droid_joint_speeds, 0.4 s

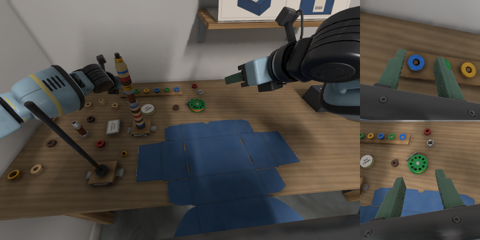R joints 100 52 -47 130 57 -88 -131, 535 -202 1042, 73 21 -65, 29 -96 1, 44. L joints 113 30 -92 69 48 -45 -127, 787 207 872, 76 -6 -64, -8 -100 0, 43. Torso joints 357. Base. Head -6 49. Camera 208 -8 1255, 66 -7 -75, -10 -99 0

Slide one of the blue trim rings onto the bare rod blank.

[0.00, 0.00, 0.00, 0.01, 0.00, 0.00, 0.00, 0.60, -0.13, -0.15, -0.01, -0.31, -0.01, 0.19, -0.07, 0.61, 0.000, 0.000, 0.000, 0.000, 0.00, 0.00]
